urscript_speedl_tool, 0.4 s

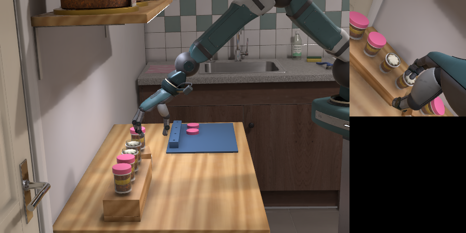R -84 468 1543, -1 100 0, -100 -1 -9, 58, tips 15 10 124, 21 83 125, 4 83 125. Base. Camera 643, -1 26 96, 100 3 0

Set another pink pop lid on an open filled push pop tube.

speedl(in_tool([-0.213, -0.110, 0.034, 0.02, 0.01, 0.36]), a=5)
rq_move(101)
set_thumb([0.000, 0.000, 0.000])
set_index([0.000, 0.000, 0.000])
set_middle([0.000, 0.000, 0.000])
set_base([0.000, 0.000, 0.000])
